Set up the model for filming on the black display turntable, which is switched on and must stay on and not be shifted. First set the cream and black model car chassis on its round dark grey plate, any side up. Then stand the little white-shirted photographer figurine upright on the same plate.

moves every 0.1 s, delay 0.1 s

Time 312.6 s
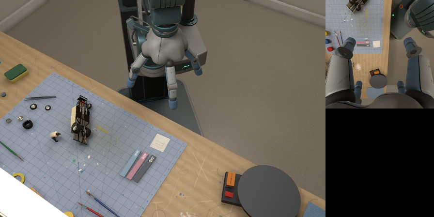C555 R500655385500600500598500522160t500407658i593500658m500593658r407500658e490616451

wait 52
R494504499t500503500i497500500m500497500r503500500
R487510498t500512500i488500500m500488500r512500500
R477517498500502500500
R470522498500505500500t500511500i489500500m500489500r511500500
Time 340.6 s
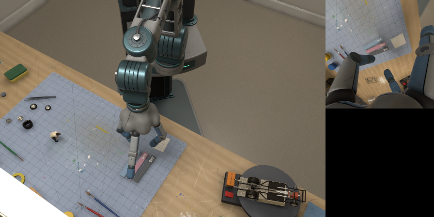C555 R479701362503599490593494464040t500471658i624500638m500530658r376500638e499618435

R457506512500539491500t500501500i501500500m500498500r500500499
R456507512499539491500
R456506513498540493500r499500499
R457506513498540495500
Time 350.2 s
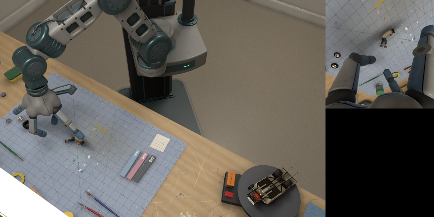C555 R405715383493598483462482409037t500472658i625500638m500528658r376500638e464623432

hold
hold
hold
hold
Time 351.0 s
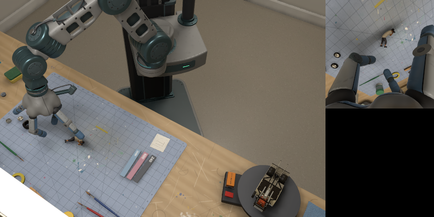C555 R405715383493598483462482409037t500472658i625500638m500528658r376500638e464623432

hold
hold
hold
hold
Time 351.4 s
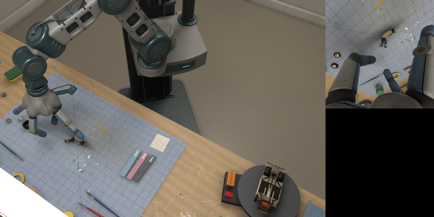C555 R405715383493598483462482409037t500472658i625500638m500528658r376500638e464623432

R506501500501500499500t500499500m500501500
R513503499504500498500
R523505497508501497500
R530506497511501496500
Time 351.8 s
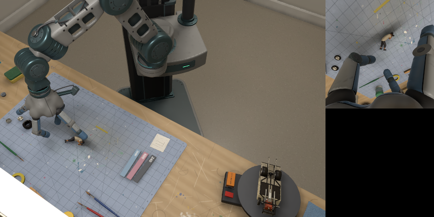C555 R410716383495599489461488409038t500471658i625500638m500529658r376500638e466623430

R534510497510501496500
R532515497507500497500
R521522499504500498500e507506489
R508527499
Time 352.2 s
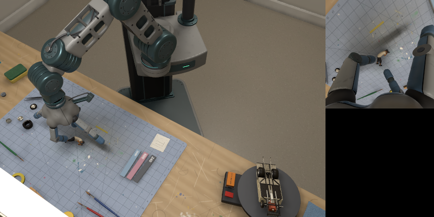C555 R422723382500600500460500408039t500471658i625500638m500529658r376500638e470624425

R501527500
R499522501
R500516501
R500511500
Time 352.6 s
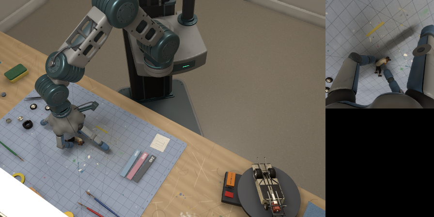C555 R423733382500600500460500408039t500471658i625500638m500529658r376500638e467627422

hold
R500501500
hold
hold
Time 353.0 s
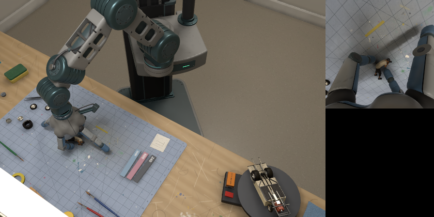C555 R423734382500600500460500408038t500471658i625500638m500529658r376500638e467628422

Rt500505500m500495500
Rt500513500m500488500
Rm500488500
Rt500512500m500488500
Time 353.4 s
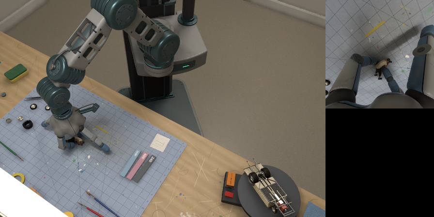C555 R423734382500600500460500408020t500481658i625500638m500520658r376500638e467628422

Rt500504498i498500501m500494498r502500502
Rt500505498i495500504m500492497r507500506
Rt500505498i493500506m500493497
Ri493500505r507500506
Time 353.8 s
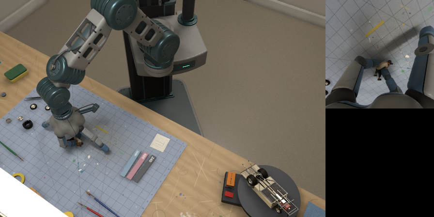C555 R423734382500600500460500408010t500486657i622500640m500515657r379500641e467628422

Ri493500505r507500505
Ri493500505r507500505
Ri496500503
Ri497500503r506500504
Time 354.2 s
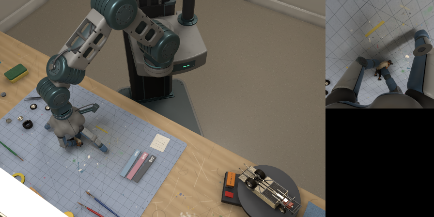C555 R423734382500600500460500408009t500487658i614500646m500515658r387500647e467628422

R500498500i496500503r505500503
R500492500
R500488500497498501500i495500503
R500487500490492504500
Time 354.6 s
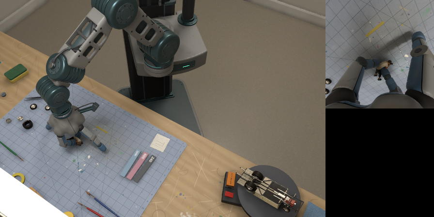C555 R423731382499600498461498408009t500487658i609500649m500515658r393500650e468626423

R501489502484486505500
R501490502481483505500
R500492501480483505500
R499493500479483504500
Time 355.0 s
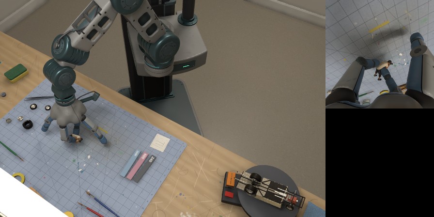C555 R423727382495596472484472405009t500487658i607500651m500515658r393500650e472621433

R500493500478483502500
R499494499477482500500
R499496496477482498500
R498498494478482497500
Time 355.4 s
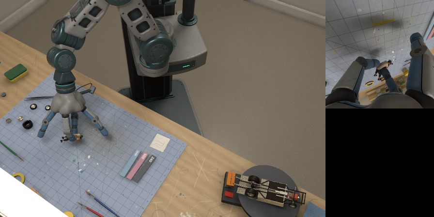C555 R423724380505582443507443418009t500487658i607500651m500515658r393500650e463622440

R498500494478482496500
R498502494478483494500
R498505494480484494500
R499510495484487495500
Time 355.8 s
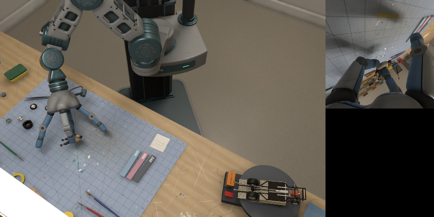C555 R423724377526561426521421442009t500487658i607500651m500515658r393500650e439631445

R500514496490492496500
R500514498
R500510500498499499500
R501505500
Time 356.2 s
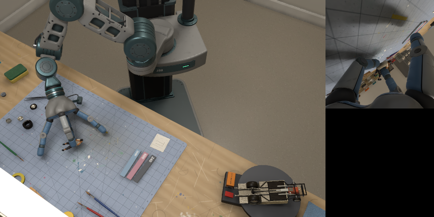C555 R423729376534553422522415452009t500487658i607500651m500515658r393500650e428640445

R500502500
hold
hold
R500498500t500503498
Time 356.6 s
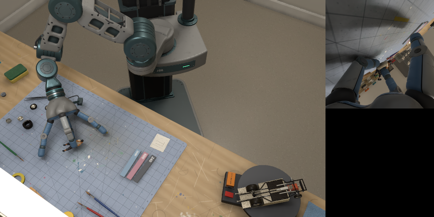C555 R423729376534553422522415452009t500487658i607500651m500515658r393500650e428640445

R500497500t500501499m500497498
R500495500t500499500m500501500
R500493500t500497500m500503500
R501486500t500496500m500505500
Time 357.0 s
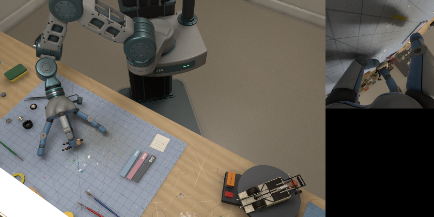C555 R423728376534553422522415452011t500486658i607500651m500516658r393500650e429639446

R501478500t500489500i506500496m500510500r494500496
R500470500t500491500i511500493m500508500r489500493
R499468500t500494500i513500490m500505500r488500492
R500475500i511500492r489500492
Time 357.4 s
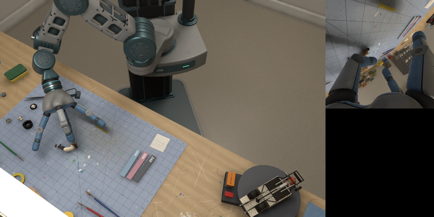C555 R423718376534553422521415452029t500476657i614500646m500524658r386500646e433634446

R500485500i507500494r493500494
R500493500
Rr497500497
Ri502500498
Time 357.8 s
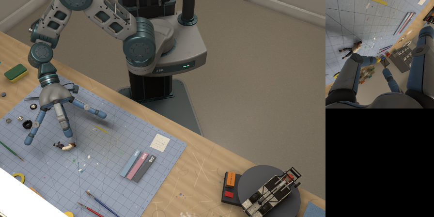C555 R423712376534553422522415452030t500475657i623500639m500524658r377500639e437630447

R500500500i501500499
hold
hold
hold
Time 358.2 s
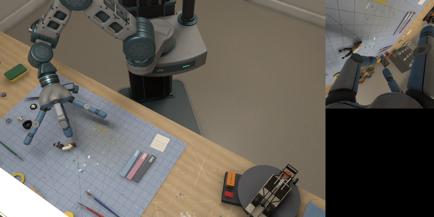C555 R423712376534553422521415452030t500475657i624500638m500524658r376500638e437630447

hold
hold
hold
hold
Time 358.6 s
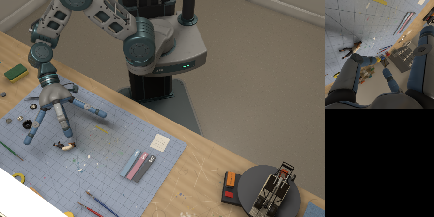C555 R423712376534553422521415452030t500475657i624500638m500524658r376500638e437630447

hold
hold
hold
hold
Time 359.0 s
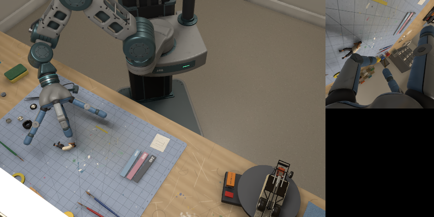C555 R423712376534553422521415452030t500475657i624500638m500524658r376500638e437630447

hold
hold
hold
hold
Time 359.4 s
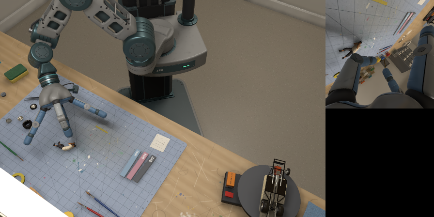C555 R423712376534553422521415452030t500475657i624500638m500524658r376500638e437630447

hold
hold
hold
hold
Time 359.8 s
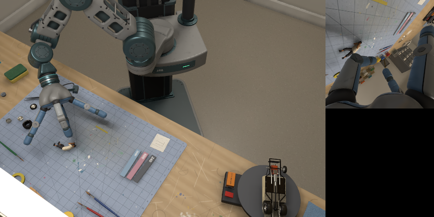C555 R423712376534553422521415452030t500475657i624500638m500524658r376500638e437630447

hold
hold
hold
hold
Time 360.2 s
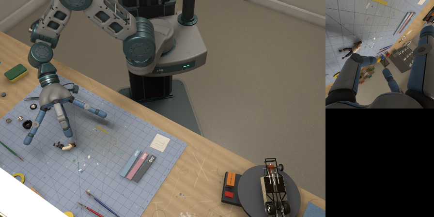C555 R423712376534553422521415452030t500475657i624500638m500524658r376500638e437630447

hold
hold
hold
hold
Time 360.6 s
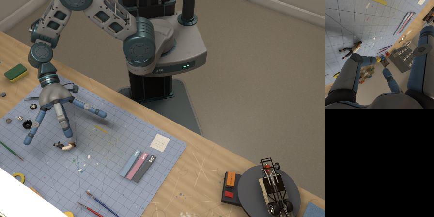C555 R423712376534553422521415452030t500475657i624500638m500524658r376500638e437630447

hold
hold
hold
hold
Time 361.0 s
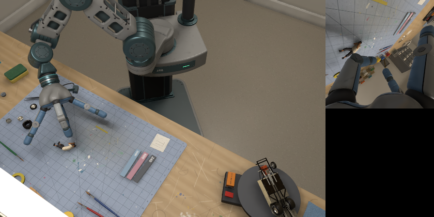C555 R423712376534553422521415452030t500475657i624500638m500524658r376500638e437630447

hold
hold
hold
hold
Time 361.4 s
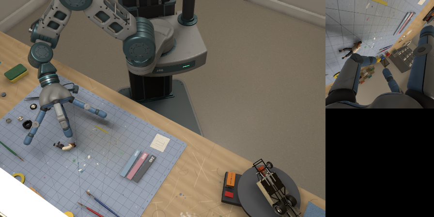C555 R423712376534553422521415452030t500475657i624500638m500524658r376500638e437630447

hold
hold
hold
hold
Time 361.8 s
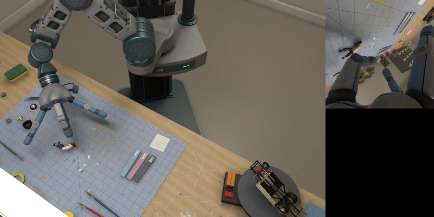C555 R423712376534553422521415452030t500475657i624500638m500524658r376500638e437630447

hold
hold
hold
hold
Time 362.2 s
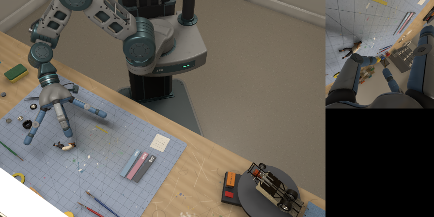C555 R423712376534553422521415452030t500475657i624500638m500524658r376500638e437630447

hold
Rt500499500m500501500
Rt500487504i495500504m500514504r505500504
Rt500467506i484500512m500537507r516500512
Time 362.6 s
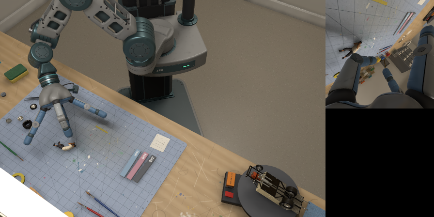C555 R423712376534553422521415452035t500473658i623500639m500527658r377500639e437630447

Rt500449504i475500517m500555503r525500517
Rt500451498i474500515m500556496r526500515
Rt500465494m500540493
Rt500479494m500521494
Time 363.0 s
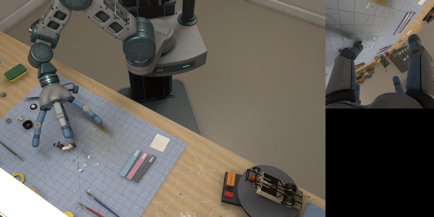C555 R423712376534553422521415452149t500417660i597500656m500585660r403500656e437630447

hold
Rt500495499
Rt500499500i498500501m500499500r502500501
Rt500513500i487500500m500488500r513500500
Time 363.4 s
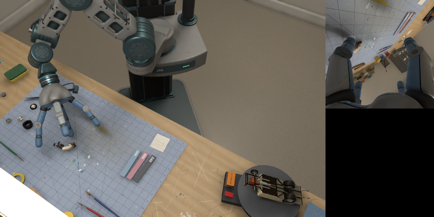C555 R423712376534553422521415452160t500407657i593500657m500593657r407500657e437630447

Rt500512500
Rt500511500i489500500m500489500r511500500
Rt500511500i489500500m500489500r511500500
Rt500511500i488500500m500489500r512500500
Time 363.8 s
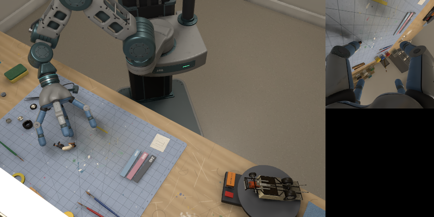C555 R423712376534553422521415452142t500419658i581500658m500581658r419500658e437630447

Rt500511500i488500500m500489500r511500500
Rt500511500i489500500m500489500r511500500
Rt500511500i489500500m500489500r511500500
Rt500511500i488500500m500489500r511500500
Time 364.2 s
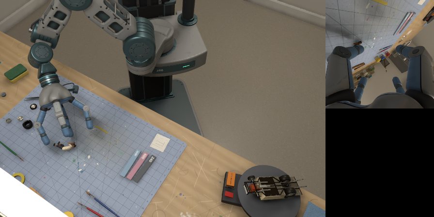C555 R423712376534553422521415452115t500434658i568500658m500568658r432500658e437630447

Rt500511500i489500500m500489500r511500500
Rt500512500i488500500m500489500r511500500
Rt500512500i488500500m500489500r512500500
Rt500512500i488500500m500488500r512500500
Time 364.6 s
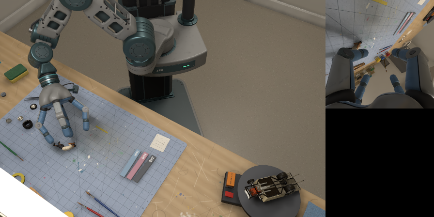C555 R423712376534553422521415452085t500450658i553500658m500554658r447500658e437630447

Rt500513500i488500500m500488500r512500500
Rt500513500i487500500m500487500r513500500
Rt500511500i487500500m500487500r513500500
Ri493500500m500488500r511500500
